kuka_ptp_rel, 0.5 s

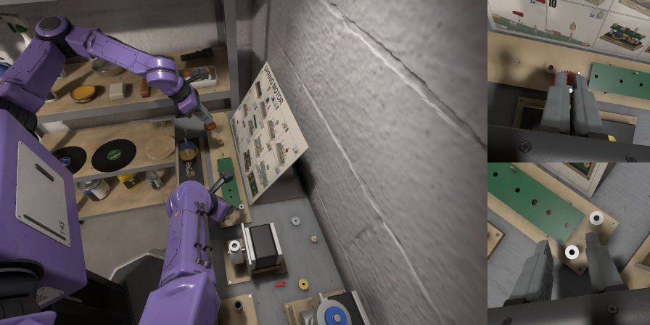R joints 122 41 46 128 52 50 56, 474 -101 95, 44 23 -87, 45 -89 -1, 36. L joints 114 54 67 114 61 71 27, 555 174 179, 47 -14 -87, -29 -96 0, 7. Torso joints 780. Base. Camera 374 -417 721, 29 54 -79, 87 -49 -2

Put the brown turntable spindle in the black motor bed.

R: PTP_REL {A1 -0.07, A2 -0.07, A3 0.02, A4 -0.17, A5 0.14, A6 -0.07, A7 -0.11}
L: PTP_REL {A1 4.05, A2 2.99, A3 0.87, A4 15.59, A5 -1.42, A6 3.21, A7 4.95}
L: GRIP(6.7)
